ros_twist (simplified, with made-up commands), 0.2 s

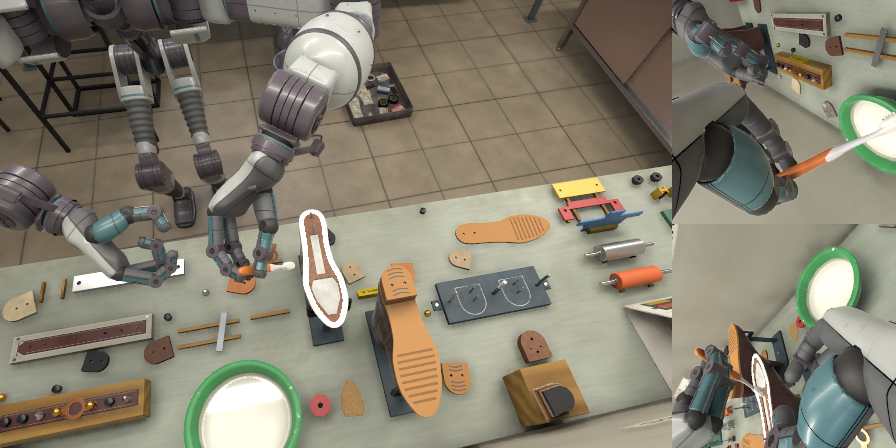R 849 121 299, -1 100 -3, 81 -1 -59, 16, tips 24 33 133, 26 84 136, 9 54 93. L 951 238 340, 92 -7 -39, 21 92 33, 4, tips 20 -45 153, 31 -68 154, 6 -70 156. Base. Camera 1229 276 909, -48 16 -86, 27 96 3

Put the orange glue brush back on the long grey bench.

right_twist: {linear: {x: 0.009, y: 0.209, z: 0.000}, angular: {x: -0.05, y: 0.01, z: -0.36}}
right_gripper: {position: 0.016}
right_thumb: {thumb_x: 0.000, thumb_y: 0.000, thumb_z: 0.000}
right_index: {index_x: 0.000, index_y: 0.000, index_z: 0.000}
right_middle: {middle_x: 0.000, middle_y: 0.000, middle_z: 0.000}
left_twist: {linear: {x: -0.102, y: 0.008, z: 0.019}, angular: {x: -0.61, y: 0.22, z: 0.27}}
left_gripper: {position: 0.000}
left_thumb: {thumb_x: 0.000, thumb_y: 0.000, thumb_z: 0.000}
left_index: {index_x: 0.000, index_y: 0.000, index_z: 0.000}
left_middle: {middle_x: 0.000, middle_y: 0.000, middle_z: 0.000}
cmd_vel: {linear: {x: 0.000, y: 0.000}, angular: {z: 0.00}}
